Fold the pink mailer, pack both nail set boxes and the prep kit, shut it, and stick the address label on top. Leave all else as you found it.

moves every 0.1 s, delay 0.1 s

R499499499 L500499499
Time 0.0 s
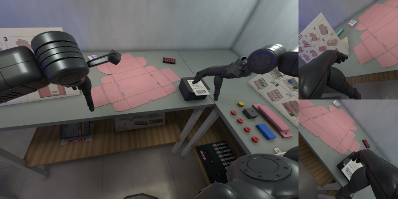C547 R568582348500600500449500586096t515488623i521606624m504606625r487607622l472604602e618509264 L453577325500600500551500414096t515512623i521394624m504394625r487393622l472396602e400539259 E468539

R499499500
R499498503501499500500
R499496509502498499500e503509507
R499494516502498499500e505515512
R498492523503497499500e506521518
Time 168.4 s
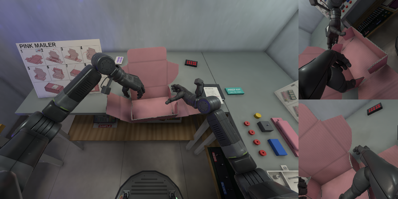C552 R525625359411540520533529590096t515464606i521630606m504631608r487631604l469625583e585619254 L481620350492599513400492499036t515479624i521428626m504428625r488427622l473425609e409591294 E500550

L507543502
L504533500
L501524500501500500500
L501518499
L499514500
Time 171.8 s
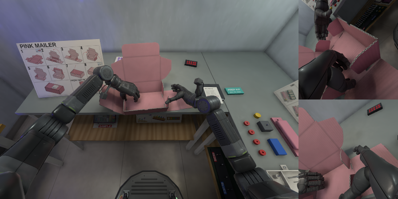C552 R525625359411540520533528590096t515464606i521630606m504631608r487631604l469625583e584619255 L472640363497599515401496509039t515479624i520423625m504428625r488427622l473425609e413595294 E500550

Lt501490498i500503500m500502499
L494507499499500503500t501487497i500504500m500503499
Lt500493499i500504500m500501500
Lt500501500i501503500
Lt499505501m500499500
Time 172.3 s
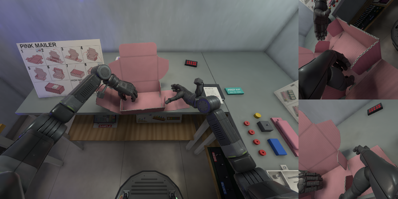C552 R525625359411540520533528590096t515464606i521630606m504631608r487631604l469625583e585619255 L469640363497599514401495511025t516468622i520425625m504430624r488427622l473425609e413594294 E500550

R498500501 Lt499506501i501502500m500499500
R495502506500497499500 Lt500505501
R491504512500494498500 Lt500504501
R489505514500492497500 Li500502500m500499500
R489504513501493497500 Lt500502500
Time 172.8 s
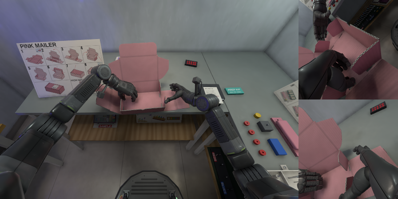C552 R523626362410541516529528592096t515464606i521630606m504631608r487631604l469625583e584618259 L469640363497599515401495511033t515475624i521425625m504429625r488427622l473425609e413594295 E500550

R489504509503495498500
R490504506505497500500 L496507498
R494504504505498500500 Lt500496499i501504500m500501500
R497504503505499500500 Lt500492499i501506500m500502500
R497504505504499500500 Lt500491499
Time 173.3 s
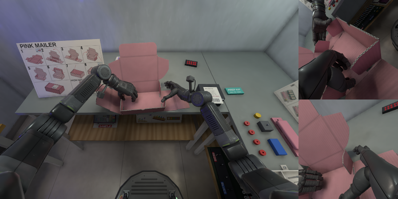C552 R518629366410543510521522595096t515464606i521630606m504631608r487631604l469625583e582616265 L469640363497599515401495511035t515476624i520425625m504428625r488427622l473425609e413594294 E500550

R496505507502497500500 Lt500494499
R495505507500496501500t498500501 Lt500501500i500504500
R495505507500496501500t497500501 Lt500504500i500503500m500499500
R494505507501495501500 Lt500505501i500502500
R494504507501495501500t495500500 Lt500504501
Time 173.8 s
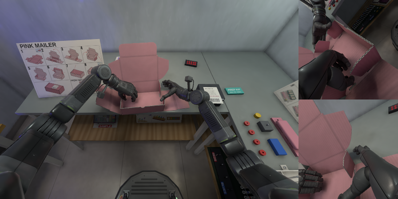C552 R516631370409541507516519597096t518463606i521630606m504631608r487631604l469625583e581615269 L469640363497599515401495511028t515471623i520426625m504430625r488427622l473425609e413594294 E500550

R495504505501495501500 Lt500504501i501501501
R495503503501494500500 Lm500499500
R495502501501494500500t496501500
R495501500501495501500t495501500
R496502500502496501500 Lt500501500
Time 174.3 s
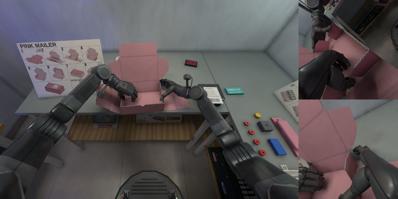C552 R514632372408540497505518598096t516463606i521630606m504631608r487631604l469625583e579612274 L469640363497599515401495511034t515476624i520425625m504429625r488427622l473425609e413594294 E500550

R497503500503496501500
R499506500505498500500t495501500 Lt500501500
R500507500506500500500t494501500
Lt500499500
Rt490501500 Lt500498500i501503500
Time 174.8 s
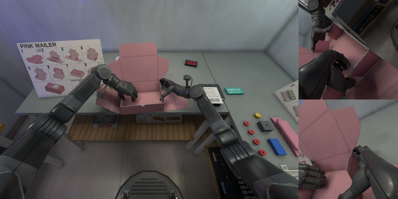C552 R513632373408539495500513599096t519463606i521630606m504631608r487631604l469625583e577612275 L469640363497599515401495511035t515477624i520425625m504428625r488427622l473425609e413594295 E500550

Rt498500500
Rt503500500
Rt505499500 Li500502500
Lt500501500
R500499499 Li500501500
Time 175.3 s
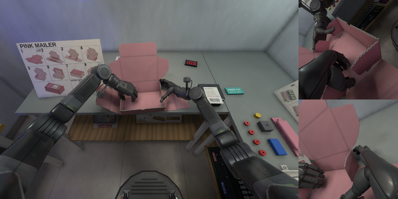C552 R513633372408539496500511599096t513464606i521630606m504631608r487631604l469625583e577613274 L469640363497599515401495511033t515475624i521425625m504428625r488427622l473425609e413594294 E500550

Lt500502500
R500499499
Lt500499500i501502500
Lt500497499i501503500
Lt500495499i501504500m500501500
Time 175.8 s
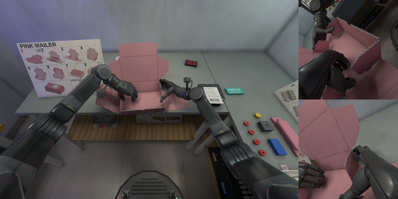C552 R513633372408539496500511599096t515463606i521630606m504631608r487631604l469625583e577613274 L469640363497599514401495511035t515477624i520425625m504428625r488427622l473425609e413594294 E500550

R501497500498502500500
R504493500495506500500
R506490499493510499500 Lt500499500
R507489497493511499500 Lt500502500i500503500
R508490492494510499500 Li500502500m500499500
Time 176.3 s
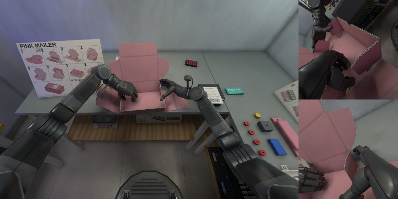C552 R515631372408540501509518598096t515463606i521630606m504631608r487631604l469625583e580613272 L469640363497599514401495511030t515473623i521425625m504429625r488427622l473425609e413594294 E500550

R507492486495508498500e513503486 Lt500503500
R506495482497505498500 Lt500502501
R504498479499503499500 Lt500499500i501503500
R502501484501502500500 Lt500494499i501505500m500502500
R500504494503500500500
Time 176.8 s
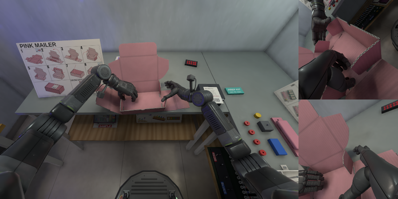C552 R519628364410542510522524594096t515463606i521630606m504631608r487631604l469625583e585615264 L469640363497599514401495511034t515475624i520425624m504428625r488427622l473425609e413594294 E500550

R499506503505500500500 Lt500497500m500501500
R498507505506500500500 Lt500501500i501503500
R498505504505500500500 Lt500504501m500499500
R499504501t497501500 Li500502501
Lt500504501
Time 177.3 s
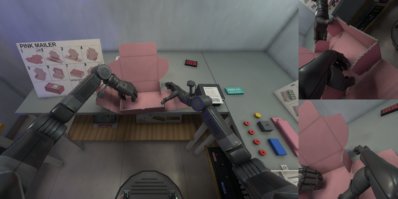C552 R519630365410541514523516596096t519463606i521630606m504631608r487631604l469625583e585616261 L469640363496599515401495511030t515472623i521425625m504430625r488427622l473425609e413594294 E500550

Rt494501500 Lm500499500
Rt493501501 Lt500502500i501501500
Rt492502501
Lt500501500
Rt491502501
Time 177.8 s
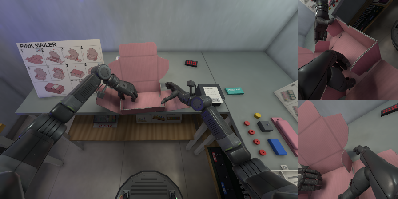C552 R519630365410541514523517596096t519463606i521630606m504631608r487631604l469625583e585616262 L469640363497599515401495511034t515476624i520425625m504429625r488427622l473425609e413594294 E500550

Lt500497499i501503500m500501500
Lt500495499i501504500
Rt492502500 Lt500495499
hold
Rt491502500 Lt500499500
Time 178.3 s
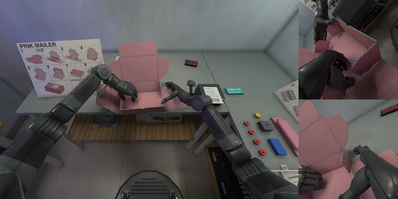C552 R519630365410541514523517596096t516463606i521630606m504631608r487631604l469625583e585616262 L469640363496599515401495511031t515473623i520425625m504429625r488427622l473425609e413594294 E500550

Lt500501500i500503500
Rt492501501 Lt500503500m500499500
Lt500503501i501502501
Lt500503501
Lt500500501i501503500
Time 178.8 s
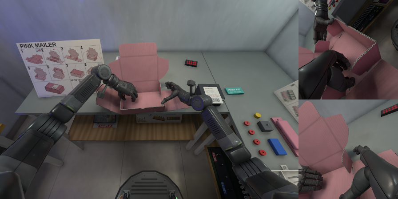C552 R519629365410541514523517596096t515464606i521630606m504631608r487631604l469625583e585616262 L469640363496599515401495511032t515474623i520425625m504429625r488427622l473425609e413594294 E500550

Rt493501500 Lt500499500
Lt500499500i501502500
R498505500 Lt500501500
R496506503502498500500 Lt500502500i501501500
R494507506502497500500
R493508507502497500500
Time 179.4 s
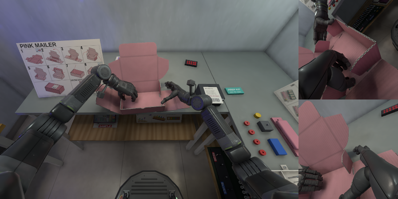C552 R518630366410541514522517596096t516464607i521630606m504631608r487631604l469625583e585616263 L469640363496599515401495511034t515476624i520425625m504428625r488427622l473425609e413594294 E500550

R493508507502496501500 Lt500499500i500502501
R493508506502495501500t492501499 Lt500495499i500504500m500501500
R493508505502495501500 Lt500494499i500505500
R494507503502495501500t491501499 Lt500497499i501504500
R495507501503494500500 Lt500501500i501503500
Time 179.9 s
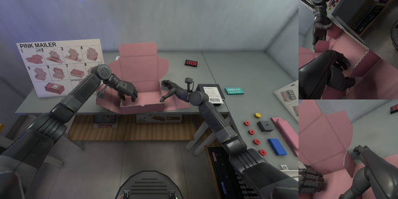C552 R516631370408539507514516598096t516463606i521630606m504631608r487631604l469625583e583614269 L469640363496599515401495511031t515473624i520425625m504429625r488427622l473425609e413594294 E500550

R495507500503494500500 Lm500499500
R495507500503494501500t491502501 Lt500503500i501502500
R495508500503494501500 Lt500503501
R495507499503495500500t490502501
Lt500497500i501504500m500501500
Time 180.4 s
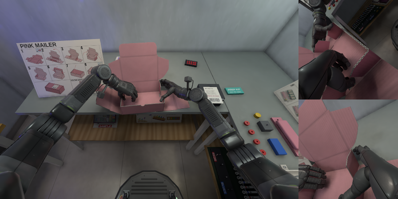C552 R513631370408538498504515599096t517463606i521630606m504631608r487631604l469625583e582612273 L469640363496599515401495511033t515475624i520425625m504428625r488427622l473425609e413594295 E500550

R498507498502498501500t488502500 Lt500495499
R498507499502499501500 Lt500497499
Lt500501500i501503501
R499507498t487503500 Lm500499500
L496504498t500503500i501502500
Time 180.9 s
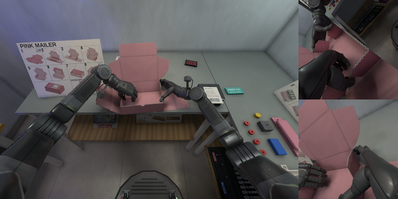C552 R513631370408538496502514599096t517463606i521630606m504631608r487631604l469625583e582612274 L469640363496599515401495511031t515473623i520425625m504429625r488427622l473425609e413594295 E500550

L498493496t500503500
Rt488503501 L500479494
Rt487503501 L503463496t500503501i500501501
L503457496500499500500
Rt487503501 L500455495500498499500m500499500
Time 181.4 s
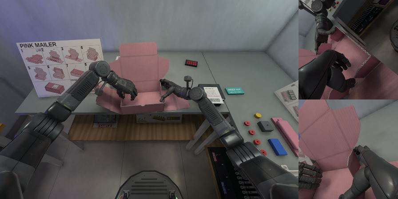C552 R513631370408538496502515599096t516463606i521630606m504631608r487631604l469625583e582612274 L470631361495599514401493511034t515477624i521427625m504428625r488427622l473425609e411592295 E500550

L491458493500494496500i500501500
Rt487503501 L477466491501488490500
L464475489501483485500
L458478488501481483500
L458480487501480483500
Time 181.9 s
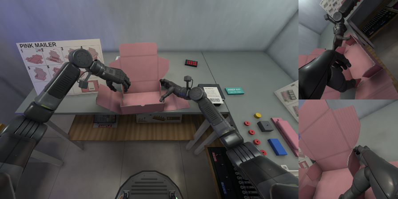C552 R513631370408538496502515599096t516464606i521630606m504631608r487631604l469625583e582612274 L461612357505599516400506494036t515478624i521428626m504427625r488427622l473425609e399590288 E500550

L459482487501480483500
L460487488502480484500e468500452
L461500490503478487500
L461512490503476489500
L461521490504476491500
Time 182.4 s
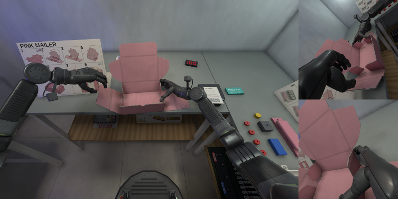C552 R513631370408539496502514599096t516464606i521630606m504631608r487631604l469625583e582612274 L440604351526593526416535459036t515478624i521428626m504427625r488427622l473425609e381591263 E500550

L464525492505478491500
Rt488503500 L471530495507481489500
L480536498510487487500
L492541502514496486500
L505539505515502487500
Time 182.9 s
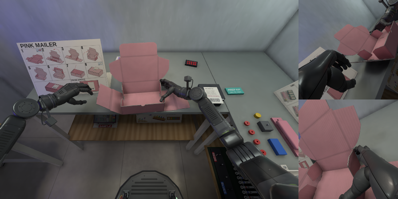C552 R513631370408538496502514599096t515463606i521630606m504631608r487631604l469625583e583612274 L423618349533582546445556439036t515478624i521428626m504427625r488427622l473425609e381600238 E500550

L517522506510502492500
L522504505504502497500
L522494504502504499500
L520491504503506498500
L518488504503507497500
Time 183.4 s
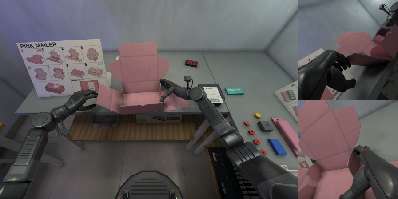C552 R513631370408539496502514599096t515463606i521630606m504631608r487631604l469625583e582612274 L430627351546569557452573451036t515478624i521428626m504427625r488427622l473425609e397614237 E500550

L518487504503508496500
L518487505503508497500
L519489505502508498500
Rt488503501 L520490505500508499500
L521491505499508500500
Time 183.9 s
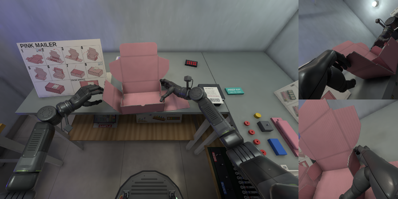C552 R513631370408539496502515599096t515463606i521630606m504631608r487631604l469625583e582612274 L440620352557563553450578462036t515478624i521428626m504427625r488427622l473425609e400616244 E500550

L522494505499508502500
Rt488503501 L522497504499508502500
L522499504499507502500
L523501505498508502500
L522504506498510502500
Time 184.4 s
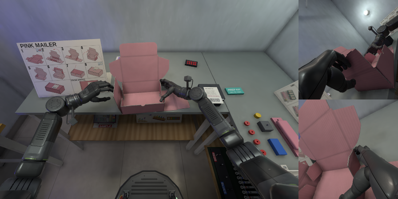C552 R513631370408539496502515599096t515464606i521630606m504631608r487631604l469625583e582612274 L452618354563565543443576468036t515478624i521428626m504427625r488427622l473425609e401614253 E500550

Rt488503501 L519505505499510502500i500499499
L511503503499506501500
Li501498500
hold
hold
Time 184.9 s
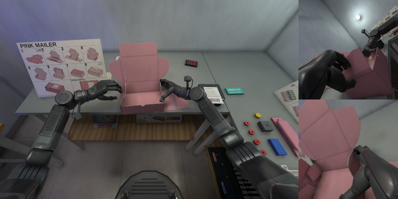C552 R513631370408539496502515599096t515464606i521630606m504631608r487631604l469625583e582612274 L459619355566567534438574474035t515478624i520429624m504427625r488427622l473425609e403613260 E500550

R499508498502498501500 L502501500
R498508498502497501500 Li501498501
hold
Li501497501
hold
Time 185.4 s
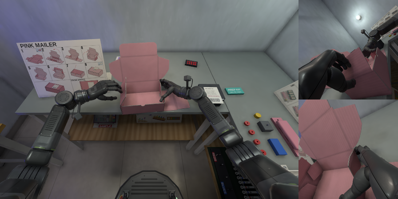C552 R513631370408539494500515599096t515464606i521630606m504631608r487631604l469625583e582611275 L459619355566567534438574474036t515478624i521428625m504427625r488427622l473425609e403613260 E500550

hold
hold
Rt486503500i501494506
Rt486503500
Rt486504501i502485509
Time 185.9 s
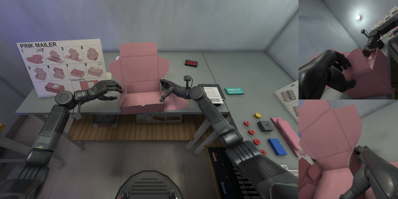C552 R513631370408539494500515599096t515464606i522628609m504631608r487631604l469625583e582611275 L459619355566567534438574474036t515478624i521428625m504427625r488427622l473425609e403613260 E500550

Ri503483508
Ri503482508
Ri502482506
Ri499484505
Ri497486504
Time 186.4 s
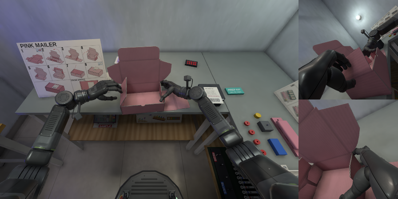C552 R513631370408539494500515599096t515464607i525605620m504631608r487631604l469625583e582611275 L459619355566567534438574474036t515478624i521428625m504427625r488427622l473425609e403613260 E500550

hold
hold
Li500497501
hold
Rt499500500i500504501 Li500498500
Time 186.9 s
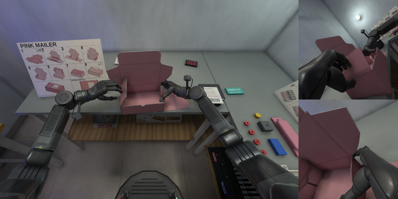C552 R513631370408539495500515599096t513465608i522597623m504631608r487631604l469625583e582611275 L459619355566567534438574474036t515478624i521427626m504427625r488427622l473425609e403613261 E500550

Rt500500501i500502501
Rt499500500i500502501 Li500498500
Ri500503500
R499504497502499502500i500504500
hold
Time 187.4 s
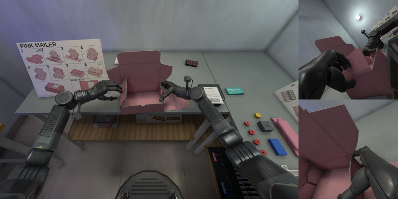C552 R513632370408538494500514599096t521464608i523602623m504631608r487631604l469625583e582611274 L459619355566567533438574474036t515478625i521428625m504427625r488427622l473425609e403613260 E500550

Ri500500499
R500505498i500498499
hold
Ri500495500
Ri500494501
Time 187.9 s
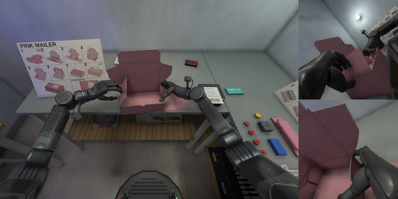C552 R513632370408538494499514599096t520464608i522602622m504631608r487631604l469625583e582611274 L459619355566567533438574474036t515478625i521428625m504427625r488427622l473425609e403613260 E500550

Ri500494501
Ri500496502
Ri500498502
hold
Ri500502501 L502501501500501500500
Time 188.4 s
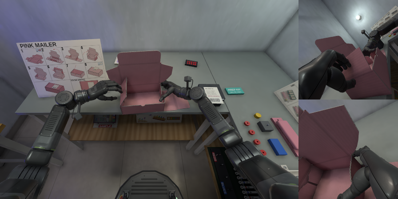C552 R513632370408538494499514599096t520464608i523599624m504631608r487631604l469625583e582611274 L459619355566567533438574474036t515478625i521428625m504427625r488427622l473425609e403613260 E500550

Ri500503500 L507505503499506501500
L512509505498511503500
L513510505495512510500
Ri500500499 L511508503492509518500e490480526
Ri500503497 L509505501492506523500
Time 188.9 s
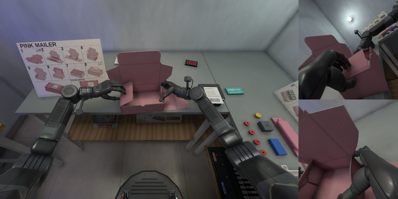C552 R513632370408538494499514599096t520464608i523602624m504631608r487631604l469625583e582611274 L463623356563575520428566481036t515478625i521427626m504427625r488427622l473425609e404610268 E500550

Ri500505496 L507505499492505524500
Ri500500499 L506508498493505521500i500501500m500500501
Ri500497501 L505512498495504517500i500502500
R500502498498500500500i500493503 L503517499497504510500
R499500499494500500500i500492504 L501520500499504503500m500501501
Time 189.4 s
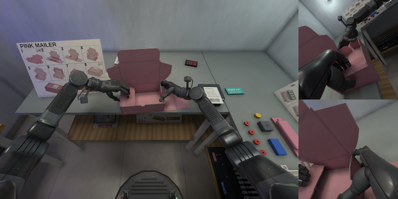C552 R513632370408538494499515599096t520464608i523604622m504631608r487631604l469625583e581611274 L465627355533594507408534482037t515478625i521427626m504426625r488427622l473425609e401601279 E500550

R499497500492500500500i499492504 L498521500500503495500
R499495499493500500500i499493503 L497520499501502491500m500502500
R499495499496499501500i499496501 L497513499501501493500i500501499m500502500
Ri499502498 Lm500502500
R500498499500500500500i500508496 Lm500502500
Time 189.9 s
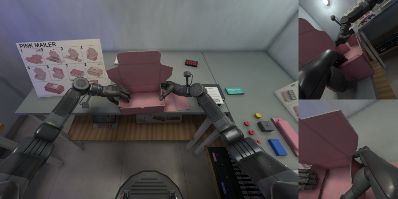C552 R512630369408537489499526596096t513465608i522595626m504631608r487631604l469625583e583609276 L464636355541591505410541487037t515479625i521428625m504427626r488427622l473425609e404603278 E500550

hold
Lr500501499
Ri500500501 Lm500502499
Ri499495503
R500499501 L500500499500500501500i500503501r499500500l500505500
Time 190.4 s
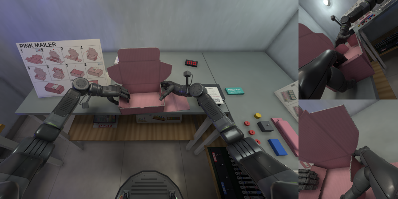C552 R512630370408537489499526596096t513465608i522603623m504631608r487631604l469625583e582609276 L464636355541591506410541487036t515479625i521428625m504427626r488427621l473425609e404603278 E500550

R499499504i499496502 L499500499500501503500m500501500r500499500
R499499505i500495502 L498500500500502505500i500504500l500505500
Ri500500501 L497501500499502505500t501490498i500504499m500503499r501500500l500503500
Ri500502500 L497501500499502505500t502473492i500513496m500507498r500502500l500501500
L498500499499502505500t504460483i499520493m500511496r500505499l500502500
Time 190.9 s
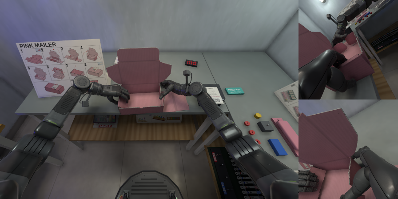C552 R512630371408537489499526596096t513465608i521598626m504631608r487631604l469625583e581609278 L463637355535594504407535489030t515475624i521431625m504429625r488426621l472430609e404602280 E500550

R500499499 L499499499500502505500t504463483i499521493m500510497r500505499l500504500
L499499500500501505500t503471486i499523491m500510497r500505499
L499499500500501504500m501510497r500504500l501504500
Lt503474487i499520493m501509498r500503500l501505499
Li499521492m500509498r500503500l501505499
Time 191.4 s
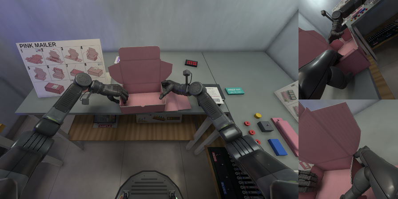C552 R512630371408537489499526596096t513465608i521600625m504631608r487631604l469625583e581609278 L462637355527596503404527492004t516458620i521440623m504438623r488433620l472433609e404600282 E500550

L500499499t503473486i500522491m500509497r500503500
L500499499499500502500t503472485i501523490m500510496r500503500
L501499499499499506500t504471485m501510496r500503500
L502499500499499509500
L503500500499500510500t505470484i501523490m501511496r500503500l500503500
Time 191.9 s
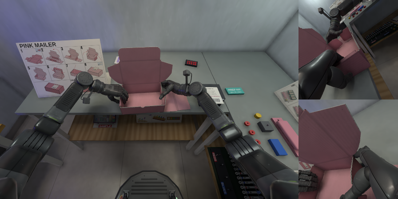C552 R512630371408537489499526596096t513465608i521600625m504631608r487631604l469625583e581609278 L462637355521598502403521491003t515459621i519442624m504440624r488437620l473436609e404599283 E500550

L503500499499500510500
L503500499499500510500t504468482i500523489m500511495r500503499
L502501499499500508500r500503499l500502500
hold
L500501499
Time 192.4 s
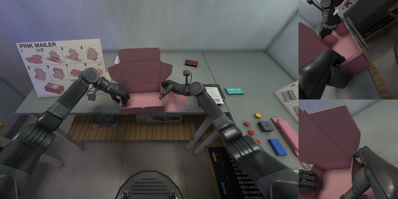C552 R512630371408537489499526596096t513465608i521600625m504631608r487631604l469625583e581609278 L462638355505600500400505491003t515461622i520443624m504442623r488440620l473439609e404596287 E500550

hold
hold
hold
Li499521490l500501500
R501499499
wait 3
R509490501
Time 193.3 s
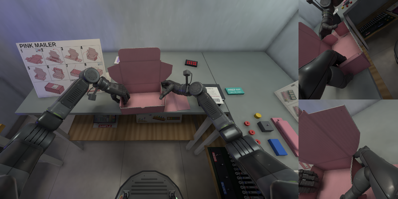C552 R512630371408537489499526596096t513465608i521600625m504631608r487631604l469625583e581609278 L462638356505600501400505491003t516461622i523443624m504442623r488440620l473440609e405596287 E500550

R520481502 Lt503467482i497520491m501511495l500502500
R534474499502499498500e525488499
R543474494506498495500e532487494
R536479486513495488500 L498501498i504522490
R523486478519492481500 L496501497500501500500
